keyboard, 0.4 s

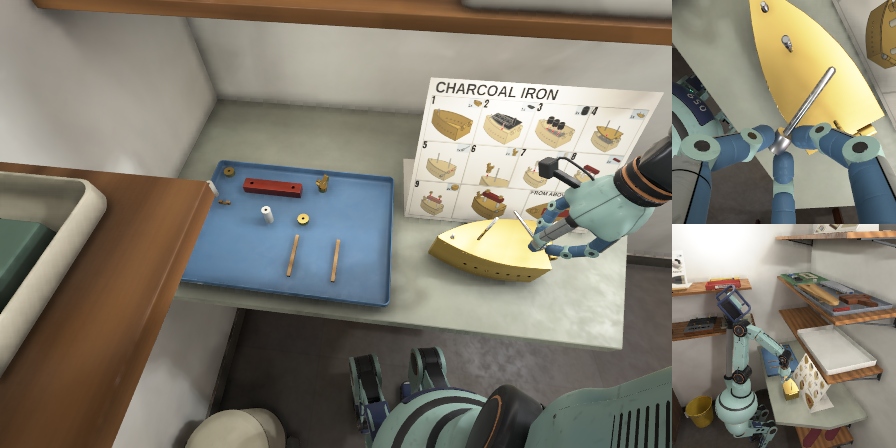R 351 436 226, -15 99 1, 92 14 36, 16, tips 0 -17 146, 14 8 145, -13 7 145. Base. Head -7 59. Camera 597, 0 86 52, 100 0 0

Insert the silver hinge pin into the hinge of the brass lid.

> d49 f47 s50 k2 e17 l5 x15
